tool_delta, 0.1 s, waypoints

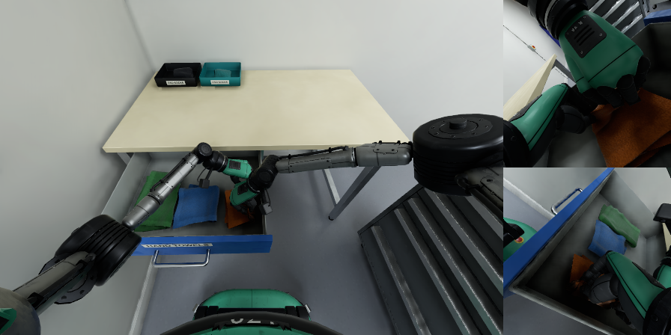R -17 582 283, 20 98 0, -98 20 0, 2, tips 14 34 125, 21 51 126, 3 52 128, -13 48 122, -27 49 109. L -17 585 384, 22 97 1, -97 22 1, 2, tips 18 -37 125, 23 -55 127, 6 -54 128, -12 -47 122, -28 -49 109. Base. Head 0 44. Camera 1297, 0 77 63, 100 0 0

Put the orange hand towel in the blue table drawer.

R500500509499499500498t507543477i497474486m502483490r500498499l500500500 L500500508499499500498t503458476i496528487m499517491l500500500 B500501500 E495500
